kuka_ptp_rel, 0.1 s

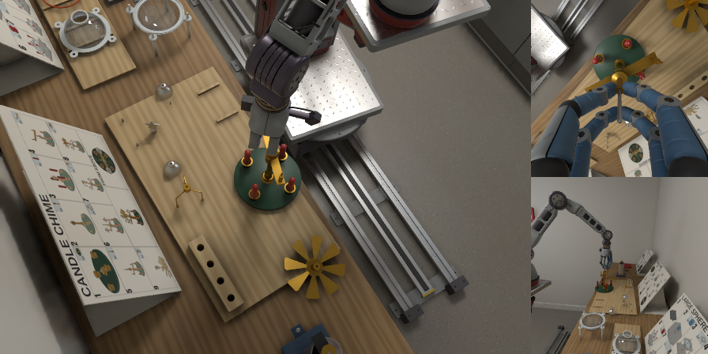R joints 61 30 99 0 51 -25, 510 -494 207, 0 0 -100, 81 -58 0, 4, tips 18 -9 147, 18 11 146, -18 5 145, -18 -5 145. Torso joints 496. Base. Camera 928 -747 1143, -34 22 -92, 39 92 7

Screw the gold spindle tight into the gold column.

PTP_REL {A1 0.03, A2 -0.39, A3 0.68, A4 0.02, A5 -0.26, A6 11.81}
GRIP(0.1)
